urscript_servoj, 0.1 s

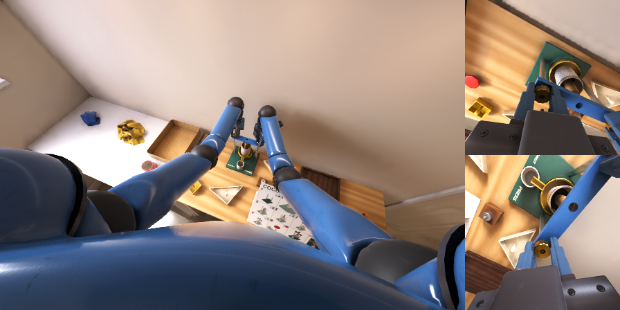R joints -15 36 61 0 -97 -107, 624 -65 226, 0 0 -100, 85 53 0, 27. L joints -13 43 50 0 -92 16, 656 81 226, 0 0 -100, 6 -100 0, 26. Torso joints 833. Base. Camera 96 10 962, 49 8 -87, 15 -99 0
servoj([-0.2696, 0.6330, 1.0650, 0.0001, -1.6993, -1.8627]) # right
rq_move(182) # right
servoj([-0.2284, 0.7436, 0.8656, 0.0016, -1.6091, 0.2861]) # left
rq_move(183) # left
set_torso([0.833])
set_base([0.000, 0.000, 0.0000])

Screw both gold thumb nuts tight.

servoj([-0.2713, 0.6349, 1.0603, 0.0007, -1.6966, -1.4334]) # right
rq_move(204) # right
servoj([-0.2279, 0.7458, 0.8632, 0.0017, -1.6098, -0.1157]) # left
rq_move(204) # left
set_base([0.000, 0.000, -0.0001])
